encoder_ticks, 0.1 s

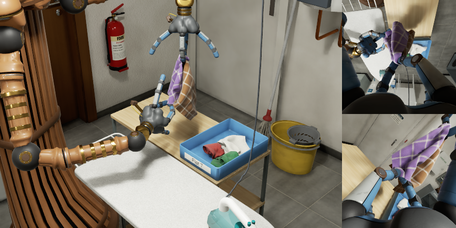R joints 63 31 -97 99 124 -47 1, 586 97 1086, 8 99 8, 100 -8 0, 0, tips 0 -7 177, 146 0 157, 0 10 178, -146 0 157. L joints 52 97 -82 112 102 -86 -17, 634 188 1279, 3 -15 -99, -21 97 -15, 0, tips 0 5 176, 139 0 161, 0 -15 179, -139 0 161. Torso joints 483. Base. Camera 1269 -1575 2124, -32 80 -52, 93 36 -2
2761,2402,939,3172,3457,1514,2056,0,0,-7,177,146,0,157,0,10,178,-146,0,157,2643,3155,1113,3324,3211,1067,1852,0,0,5,176,139,0,161,0,-15,179,-139,0,161,483,0,0,2048

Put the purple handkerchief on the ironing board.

2771,2454,908,3217,3417,1562,2123,0,0,-3,175,146,0,157,0,1,172,-146,0,157,2662,3146,1082,3324,3182,1090,1911,0,0,2,175,140,0,160,0,-7,175,-140,0,160,482,0,0,2048
